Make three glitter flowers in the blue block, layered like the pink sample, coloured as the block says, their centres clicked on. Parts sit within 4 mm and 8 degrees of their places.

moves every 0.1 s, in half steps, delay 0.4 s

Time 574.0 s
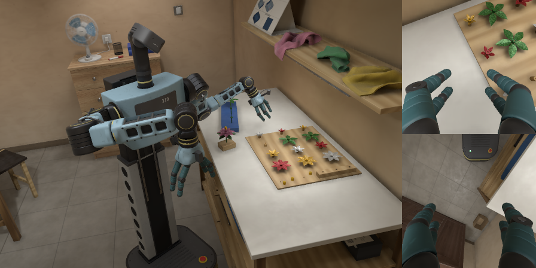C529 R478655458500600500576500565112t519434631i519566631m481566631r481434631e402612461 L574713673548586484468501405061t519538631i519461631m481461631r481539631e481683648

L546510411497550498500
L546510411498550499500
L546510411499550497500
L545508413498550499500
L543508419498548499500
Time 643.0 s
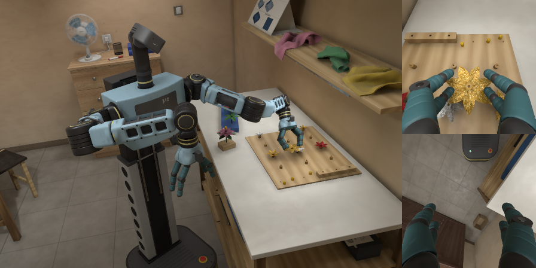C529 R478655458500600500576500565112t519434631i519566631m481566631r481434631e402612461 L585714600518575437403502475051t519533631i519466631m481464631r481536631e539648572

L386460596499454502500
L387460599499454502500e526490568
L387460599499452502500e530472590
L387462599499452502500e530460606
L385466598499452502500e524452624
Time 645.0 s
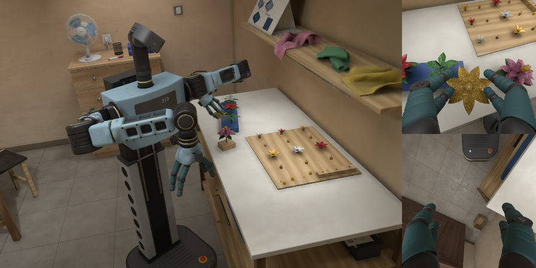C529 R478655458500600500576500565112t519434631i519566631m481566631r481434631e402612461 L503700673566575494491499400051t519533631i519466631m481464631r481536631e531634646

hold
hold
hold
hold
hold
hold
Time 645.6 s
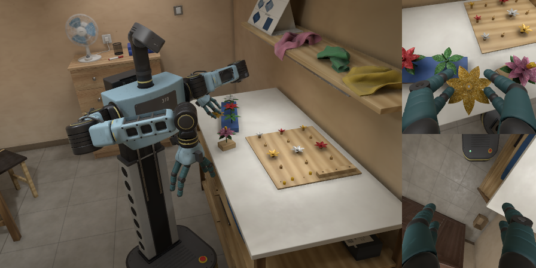C529 R478655458500600500576500565112t519434631i519566631m481566631r481434631e402612461 L502700674566575496494500400051t519533631i519466631m481464631r481536631e531634646

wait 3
L514498512
L531498527
L559500547
L576500561
L588500568500500500500
L586500567
L572500556
L553500541
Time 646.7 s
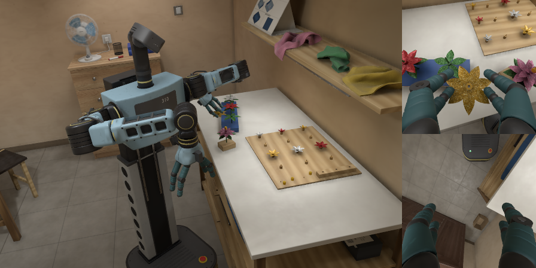C529 R478655458500600500576500565112t519434631i519566631m481566631r481434631e402612461 L507700679565576496494500400051t519533631i519466631m481464631r481536631e533633644

L529500526
L512502511
L502504505
L497506501
L497506501
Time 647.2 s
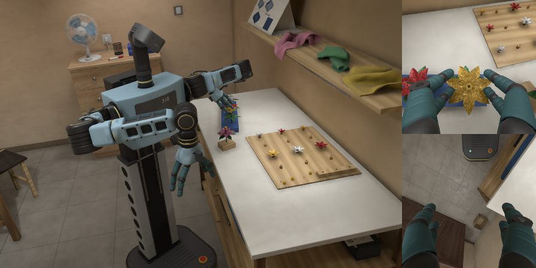C529 R478655458500600500576500565112t519434631i519566631m481566631r481434631e402612461 L522701690565576495494499400051t519533631i519466631m481464631r481536631e535632641

L497508501
L497514501
L498520499
L498530499
L498538499
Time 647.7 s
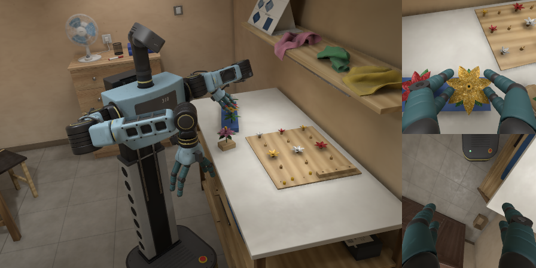C529 R478655458500600500576500565112t519434631i519566631m481566631r481434631e402612461 L523702691565576496494500400051t519533631i519466631m481464631r481536631e535632641

L498538499
L497530501
L497518501
hold
hold
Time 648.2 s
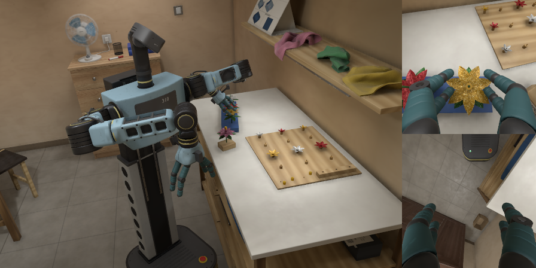C529 R478655458500600500576500565112t519434631i519566631m481566631r481434631e402612461 L523707691565575496494500400051t519533631i519466631m481464631r481536631e533633643

hold
hold
hold
hold
hold
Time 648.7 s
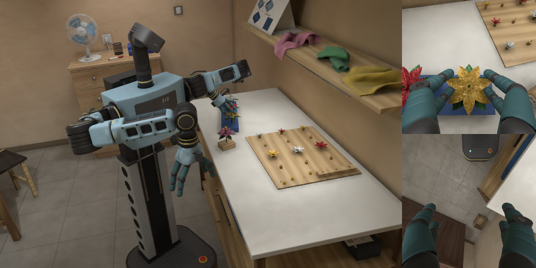C529 R478655458500600500576500565112t519434631i519566631m481566631r481434631e402612461 L523711691565576496494500400051t519533631i519466631m481464631r481536631e533633644

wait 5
L497496501t500502500i500499500m500501500r500498500
L497492501t500506500i500495500m500497500r500503500
L498486499t500508500i500492500m500494500r500506500
L505470491t500507500m500494500
L517454478t500499500i500501500m500501500r500499500
L544452451t500495500i500506500m500506500r500494500
L570462425500498500500t500496500i500504500m500505500r500496500
L591484404m500502500
L598502395t500497500i500503500m500504500r500496500
L600514391500498500500t500498500r500497500
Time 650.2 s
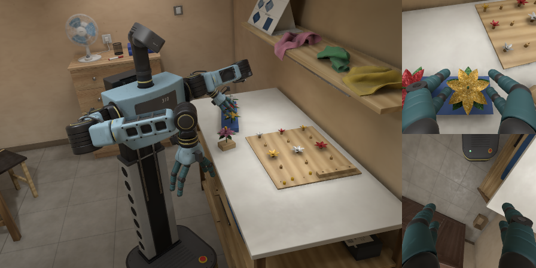C529 R478655458500600500576500565112t519434631i519566631m481566631r481434631e402612461 L525706689565576496495500400062t519539631i519461632m481460631r481540631e536631639

L599520390t500498500i500504500m500504500r500496500
L599522390t500500499i500500499m500499500r500501500
L600522388497498501500t500501500
L601520389t500501500i500498500
L601520389
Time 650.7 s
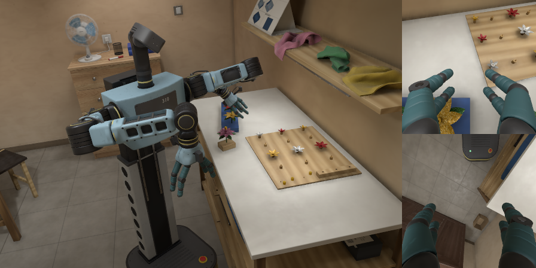C529 R478655458500600500576500565112t519434631i519566631m481566631r481434631e402612461 L541704673565576498496501400053t519535631i519465632m481466631r481535631e544624621

L601520389500498500500
L600520388
L600520388500496500500
L600520388
L601520389
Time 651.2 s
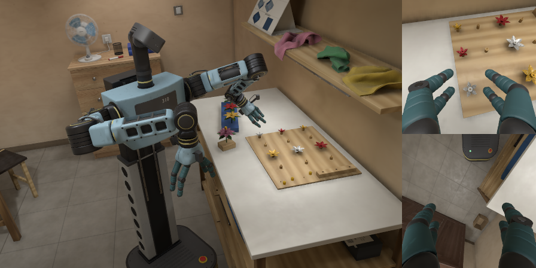C529 R478655458500600500576500565112t519434631i519566631m481566631r481434631e402612461 L564709649565576498498500400054t519535631i519465631m481465631r481535631e545613597

L601520389500498500500
L599520390e484500452
L593518396500498500500
L576514414500498500500
L557510436
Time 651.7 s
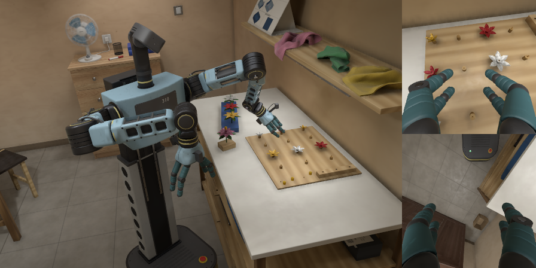C529 R478655458500600500576500565112t519434631i519566631m481566631r481434631e402612461 L584714628565576500500500400055t519535631i519465631m481465631r481535631e541610582

L533506461
hold
hold
hold
hold
